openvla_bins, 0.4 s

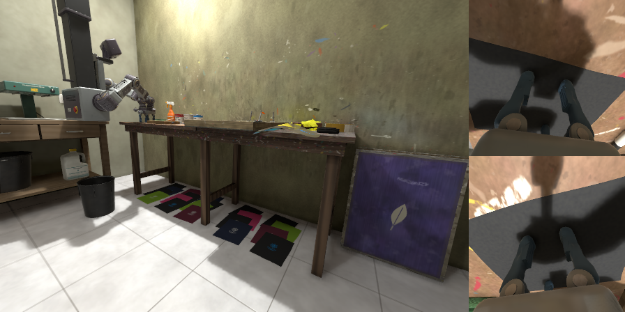R -753 -316 1625, -3 98 20, -52 15 -84, 36. L -851 -331 1683, -3 98 20, 53 -15 84, 36. Base. Camera 770, 3 -98 -20

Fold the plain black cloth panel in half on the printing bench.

128 130 129 128 128 128 83 128 130 129 128 128 128 90 128 128 128
